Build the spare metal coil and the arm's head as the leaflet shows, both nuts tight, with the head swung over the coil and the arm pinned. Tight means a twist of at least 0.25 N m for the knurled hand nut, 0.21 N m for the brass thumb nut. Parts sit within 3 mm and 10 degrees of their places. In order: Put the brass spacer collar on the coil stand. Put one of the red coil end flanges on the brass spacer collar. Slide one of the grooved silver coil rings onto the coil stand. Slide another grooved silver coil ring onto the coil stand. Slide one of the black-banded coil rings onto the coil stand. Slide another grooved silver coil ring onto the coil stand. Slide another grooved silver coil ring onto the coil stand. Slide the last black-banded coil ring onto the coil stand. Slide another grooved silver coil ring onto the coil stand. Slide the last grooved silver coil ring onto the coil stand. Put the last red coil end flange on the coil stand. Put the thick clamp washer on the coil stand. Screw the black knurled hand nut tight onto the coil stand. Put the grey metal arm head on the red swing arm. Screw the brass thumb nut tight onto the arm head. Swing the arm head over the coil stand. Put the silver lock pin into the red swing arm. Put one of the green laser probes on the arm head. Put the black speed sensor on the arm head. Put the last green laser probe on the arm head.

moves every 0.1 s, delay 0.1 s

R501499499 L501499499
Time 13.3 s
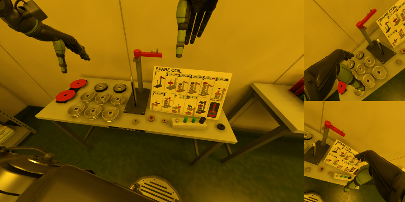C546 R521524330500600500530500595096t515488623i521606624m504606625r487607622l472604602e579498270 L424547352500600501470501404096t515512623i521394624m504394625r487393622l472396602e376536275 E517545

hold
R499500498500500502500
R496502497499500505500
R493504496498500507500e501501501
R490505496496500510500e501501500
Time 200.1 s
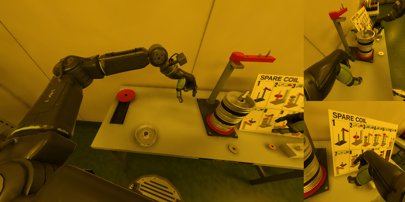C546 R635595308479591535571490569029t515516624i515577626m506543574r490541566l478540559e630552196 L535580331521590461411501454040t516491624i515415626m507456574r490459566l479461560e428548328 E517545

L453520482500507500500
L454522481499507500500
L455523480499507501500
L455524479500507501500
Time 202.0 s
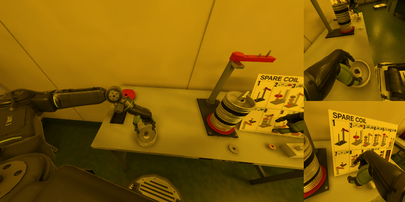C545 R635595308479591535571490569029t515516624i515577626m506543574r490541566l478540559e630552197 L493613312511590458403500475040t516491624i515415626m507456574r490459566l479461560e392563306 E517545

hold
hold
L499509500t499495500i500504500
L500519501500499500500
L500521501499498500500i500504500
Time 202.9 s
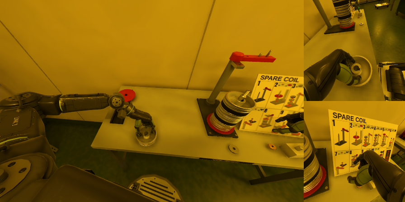C545 R635595308479591535571490569029t515516624i515577626m506543574r490541566l478540559e630552197 L493622313512590458404500472029t515484624i515423626m507456574r490459566l479461560e393566306 E517545

Lt500497500i500504500m499500500r500501500l501500500
Lt500497500i500504500
Lt500497500i500504500m500500501r500500501l500500501
Li500505500
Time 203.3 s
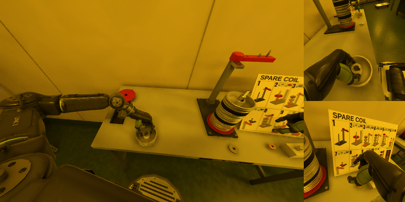C545 R635595308479591535571490569029t515516624i515577626m506543574r490541566l478540559e630552197 L493622313512590458404500472023t515480624i515427625m506457574r490460566l479461560e393566307 E517545

Lt500496500i500505500
Lt500501500i500505500
Lt500496500i500505499l501500499
Lt501487498i501512497m500500497r500500497l501500497
Lt502478495i503519494
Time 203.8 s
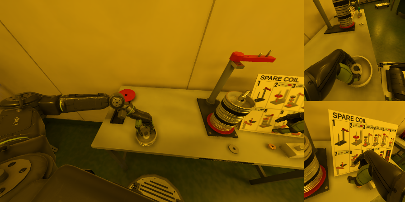C545 R635595308479591535571490569029t515516624i515577626m506543574r490541566l478540559e630552197 L493622313512590458404500472019t515479624i515433625m507456574r490460566l479461559e393566307 E517545

Lt502478494m500500497r500500497
Lt502477494i503521493m500500497r500500497l501500497
Lm500500497
Lm500500497r500500497
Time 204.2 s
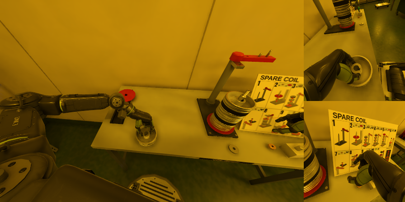C545 R635595308479591535571490569029t515516624i515577626m506543574r490541566l478540559e630552197 L493622313512590458404500472017t515477624i515433625m507456569r490460561l479461555e393566307 E517545

Lm500500497r500500497l500500498
hold
Lm500500497r500499497l500500498
L499497500
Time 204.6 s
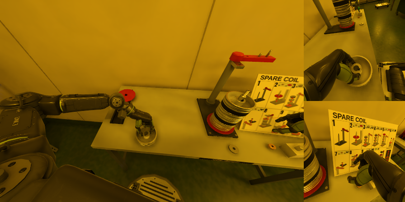C545 R635595308479591535571490569029t515516624i515577626m506543574r490541566l478540559e630552197 L493622313512590458404500472017t515477624i515433625m507456566r490460559l479461553e393566307 E517545

L499486500m500500497l500499498
L502472501
L513463504500498500500m500499498r499499499e508486510
L526460508500496500500
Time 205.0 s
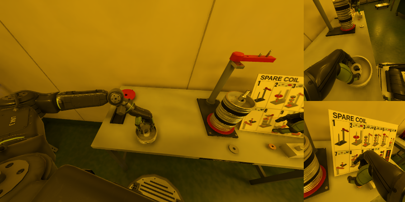C545 R635595308479591535571490569029t515516624i515577626m506543574r490541566l478540559e630552197 L496612314513590458404500471018t515477624i515433625m507456563r490459557l479460552e394563308 E517545

L536462512500495500500l500499499
L541466514500494500500r500499499
L542468514500494500500
L542468514500494499500
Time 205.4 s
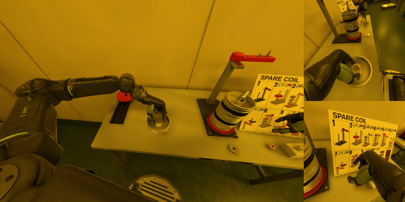C546 R635595308479591535571490569029t515516624i515577626m506543574r490541566l478540559e630552196 L513597319516590459407499463018t515477624i515433625m507455563r490458556l478459551e408558319 E517545

L542468514500494499500e539482521
L543468514500494500500e540480518
L543469514501494500500e542481515
L542470514501494499500e541481511
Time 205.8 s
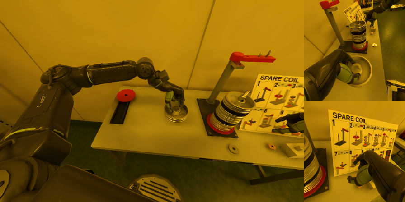C546 R635596308479591535571490569029t515516624i515577626m506543574r490541566l478540559e630552196 L533584326519590460410499455018t515477624i515433625m507455563r490458556l478459551e426550327 E517545

L542469514501494499500
L542469514500494499500
L543469514500494499500
L543470514501493500500
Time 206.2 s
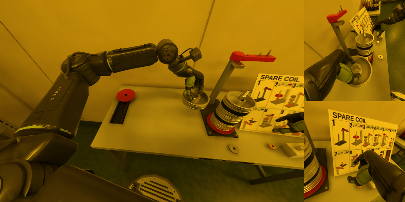C546 R635595308479591535571490569029t515516624i515577626m506543574r490541566l478540559e630552196 L552571333523590462415500448018t515477624i515433625m507455563r490458556l478459551e446542330 E517545

L542471513501494500500
L542470513500494499500
L541471514500494499500e550481488
L539473513501494499500
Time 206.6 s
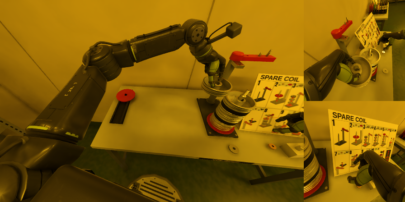C546 R635595308479591535571490569029t515516624i515577626m506543574r490541566l478540559e629552196 L572559339526590464420499440018t515477624i515433625m507455563r490458556l478459551e467534326 E517545

L530479510501495500500
L519485506e529491486
L508492504501499499500e514493492
L501496502501499499500
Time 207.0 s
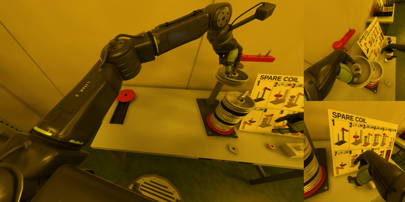C546 R635596308479591535571490569029t515516624i515577626m506543574r490541566l478540559e629552196 L582553342527590465422499437018t515477624i515433625m507455563r490458556l478459551e478531321 E517545

hold
hold
hold
hold
L498498499
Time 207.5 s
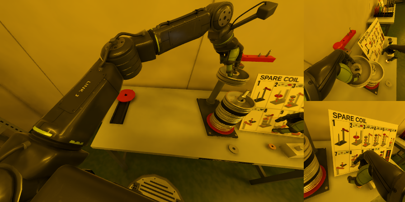C546 R635595308479591535571490569029t515516624i515577626m506543574r490541566l478540559e629552196 L582553343528590466423500436018t515477624i515433625m507455563r490458556l478459551e479530320 E517545

L502498494
L510498486
L518499478
L523499473499500499500
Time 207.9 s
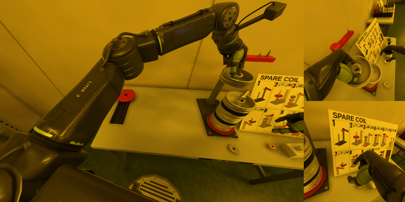C546 R635595308479591535571490569029t515516624i515577626m506543574r490541566l478540559e629552196 L587553337528590466423500436018t515477624i515433625m507455563r490458556l478459551e483529319 E517545

L521502474
L515507480
L508513489
L502519496
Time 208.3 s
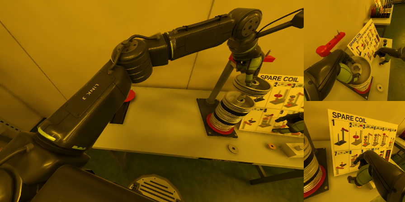C545 R635595308479591535571490569029t515516624i515577626m506543574r490541566l478540559e629552197 L594557329528589465423500436018t515477624i515433625m507455563r490458556l478459551e488531317 E517545

L498519499e499506503
L498513499
L499508499
L498507499
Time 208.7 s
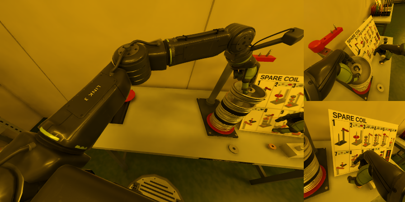C546 R635595308479591535571490569029t515516624i515577626m506543574r490541566l478540559e629552196 L595564329528589465423500436018t515477624i515433625m507455563r490458556l478459551e487533318 E517545

L498507499
L499509500t500478494r500499500l500499500
L499508500
L499507500
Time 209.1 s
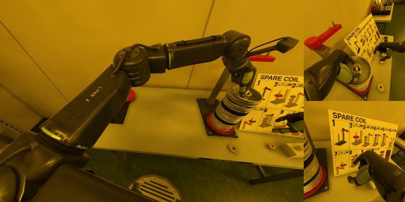C545 R635595308479591535571490569029t515516624i515577626m506543574r490541566l478540559e629552197 L595568328528589465423499437018t514477624i515433625m507455563r490457556l478458551e486535319 E517545

L499505501
hold
hold
L499498499
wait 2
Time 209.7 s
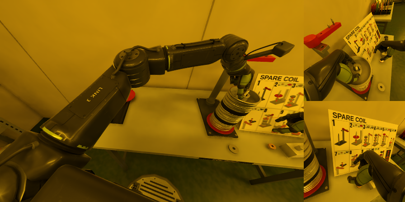C545 R635595308479591535571490569029t515516624i515577626m506543574r490541566l478540559e629552197 L595569328528589465423500437018t513477624i515433625m507455563r490457556l478458551e486536319 E517545

hold
Lt503477494
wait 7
Lt503482495i503517495
L499499500t501493499i501506499
L499500500t500501500i500499500
R498498500 Lt500503500i500497500
Lt500504500i500495500
Lt501514500i500483500m500501505r500500503l500501501
Lt501516500i500483500m500502507r500500504l501502505
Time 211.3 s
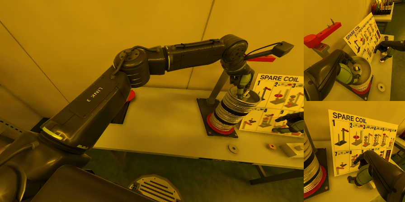C545 R634595308479591535571490569029t515516624i515577626m506543574r490541566l478540559e629552197 L595569329528589465423500436028t514484624i515426626m507456563r490457556l478458551e486536319 E517545

Lt501510500m500502508r500504505l500502504
Lm500500506r500502506l501502506
Lt500499500i500497500m500499505r500500504l500500503
Li500497500r500499503l500500503
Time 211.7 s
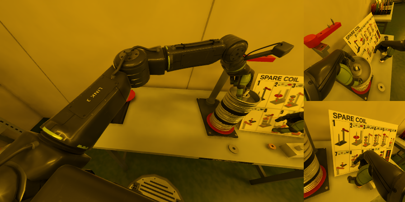C545 R634595308479591535571490569029t515516624i515577626m506543574r490541566l478540559e629552197 L595569329529589465423500437043t515494624i515415625m507457572r490459563l478461557e486536319 E517545

Lt500499500r500500502l500500502
L499497500i499496500
L497489502
L493481506r500501501l501500501
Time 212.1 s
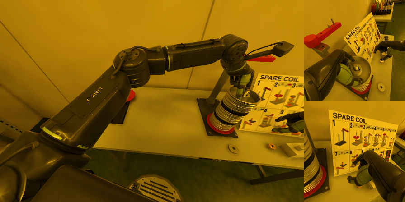C545 R634595308479591535571490569029t515516624i515577626m506543574r490541566l478540559e629552197 L594568329529589465423500437043t515493624i515413626m507456574r490459565l478461559e486535319 E517545

L481479517
L469480527501501501500i500500499
L459488527502503501500i500502500
L454496522502505502500e464500513
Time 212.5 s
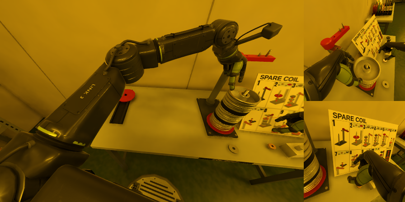C545 R634595308479591535571490569029t515516624i515577626m506543574r490541566l478540559e629552197 L582561339527590466422500438044t515493624i515412625m507456574r490460566l479461560e477534323 E517545

R499499499 L451502518503506503500e461501512
L451504516503506503500e462505511
L451506515503507502500e461507509
L451508515503507502500
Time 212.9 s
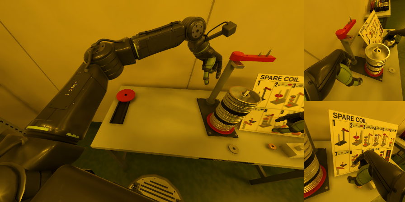C546 R635595308479591535571490569029t515516624i515577626m506543574r490541566l478540559e629552196 L561563347521593468416500445043t515493624i514414626m507456574r490460566l479461560e459535328 E517545

L451510516504507503500
L451510516504507503500
L451510515503506502500
L451511514503506502500e466509499
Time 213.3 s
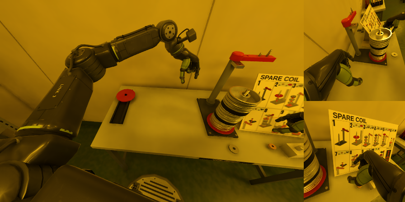C546 R635595308479591535571490569029t515516624i515577626m506543574r490541566l478540559e630552196 L540568354515595472411500454043t515493624i514414626m507456574r490460566l479461560e443541329 E517545

L451512515504507502500e467508497
L452513515504507502500e470510496
L453514515504506502500e470511494
L452514515504506502500e473510494
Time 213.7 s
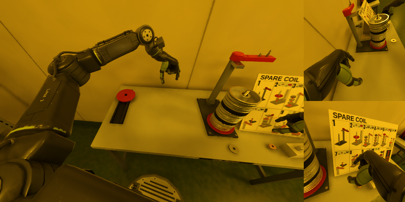C546 R635595308479591535571490569029t515516624i515577626m506543574r490541566l478540559e630552196 L518574361509597477407500462043t515493624i514414626m507456574r490460566l479461560e428545327 E517545

L452514515504507501500e474510493
L452515515504507501500
L452515515504506501500
L453516514504506502500
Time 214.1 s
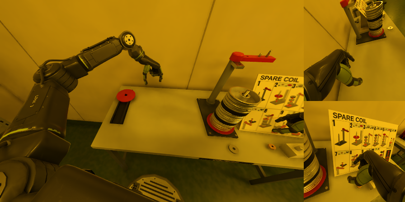C546 R635595308479591535571490569029t515516624i515577626m506543574r490541566l478540559e630552196 L497582369506598483404500472043t515493624i514414626m507456574r490460566l479461560e417550324 E517545

L453516515504506501500
L453517515504506501500
L453517514504507501500e484506491
L453517514504507501500e487504492
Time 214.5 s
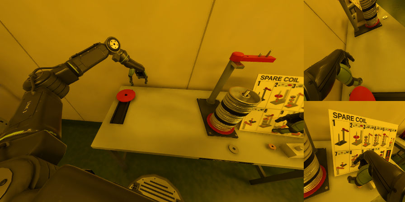C546 R635595308479591535571490569029t515516624i515577626m506543574r490541566l478540559e630552196 L477589376503599489402500481043t515493624i514414626m507456574r490460566l479461560e409554320 E517545

L454518514504506501500e489506492
L454520514505506501500e492508495
L454521514505507500500e495508497
L456522513504506500500e498507499
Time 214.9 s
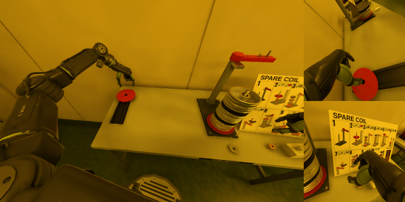C546 R635595308479591535571490569029t515516624i515577626m506543574r490541566l478540559e630552196 L456598383501600495400501491043t515493624i514414626m507456574r490460566l479461560e405557317 E517545

L464528511504505501500e501509501
L473533508503504501500e503512501
L485530504502503500500e503511501
L495522501
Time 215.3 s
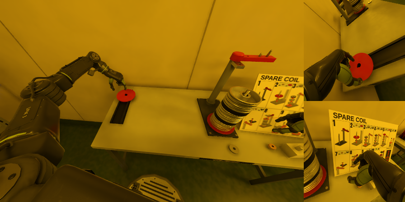C546 R635595308479591535571490569029t515516624i515577626m506543574r490541566l478540559e630552196 L444612387501600499400501497043t515493624i514414626m507456574r490460566l479461560e406562317 E517545

L499511500
hold
L500499499
hold
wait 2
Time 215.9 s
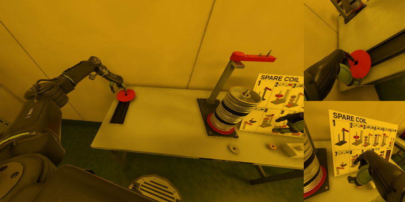C546 R635595308479591535571490569029t515516624i515577626m506543574r490541566l478540559e630552196 L444615387500600500400500497043t515493624i514414626m507456574r490460566l479461560e407563318 E517545

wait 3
R500499499
hold
hold
L500505500
L500512502
R500499499 L499513502
L499511501
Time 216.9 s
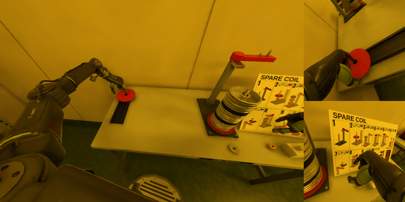C546 R635595308479591535571490569029t515516624i515577626m506543574r490541566l478540559e630552196 L444619388500600499400500497043t515493624i514414626m507456574r490460566l479461560e408565318 E517545

L500510500
L500509499
hold
hold
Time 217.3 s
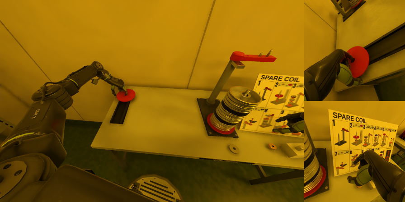C546 R635595308479591535571490569029t515516624i515577626m506543574r490541566l478540559e630552196 L444623388500600499400500497043t515493624i514414626m507456574r490460566l479461560e409566318 E517545

L500499499
hold
Lt500496500i500504500
hold
Lt500496500
Lt500496500i500505500
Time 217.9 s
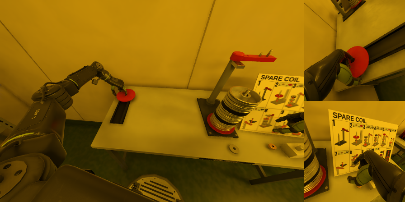C546 R635595308479591535571490569029t515516624i515577626m506543574r490541566l478540559e630552196 L444623388500600500400500497038t515490624i515417626m507456574r490460566l479461560e409566318 E517545

hold
Lt500497500i500505500
Lt500497500i501505500
Lt501486499i502514498m500500498r500500498l500500498
Lt502477496i503523495m500500497r500500497
Lt502474495i503525494m500500497l501500497
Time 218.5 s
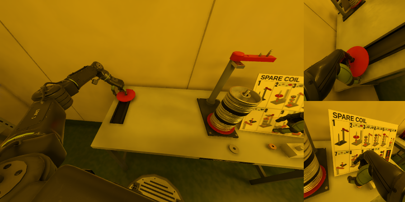C546 R635595308479591535571490569029t515516624i515577626m506543574r490541566l478540559e630552196 L444623388500600500400500497033t515487625i515421625m507456573r490460565l479461559e409566318 E517545

Lt502472494i503527494m500500497r500500497
L499496499m500500497r500500497l501500498
L499494500m500500497r500500497l500500498
L500492500501500500500m500500497r500500497l500500498
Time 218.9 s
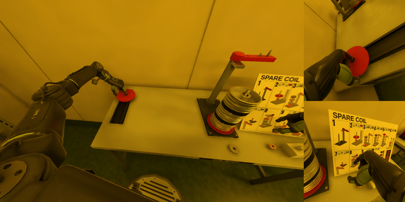C546 R635595308479591535571490569029t515516624i515577626m506543574r490541566l478540559e630552196 L444623388500600499400500497032t515486624i516422625m507456570r490460562l479461556e409566318 E517545

L500491498501499500500
L499492493500493500500m500500497r500499497l500499498
L499494488500487500500
L499497484500483500500m500500497l500499498
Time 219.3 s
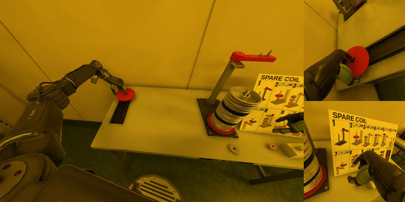C546 R635595307479591535571490569029t515516624i515577626m506543574r490541566l478540559e630552196 L444620386499600500401499490032t515486624i516421626m507456566r491460559l479460553e402565314 E517545

L500498481500480500500
L501499478500477500500m500499498r499499499l500499498
L502499476500475500500
L503499475500472500500
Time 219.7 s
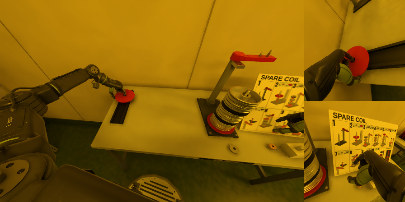C546 R635595308479591535571490569029t515516624i515577626m506543574r490541566l478540559e630552196 L444620377499600500409499459032t515485624i516421626m507456563r490459557l478459551e389562302 E517545

L504498475500471499500t502474495r500499499
L505498475500471499500
L506499476500471499500
L507499477500470500500
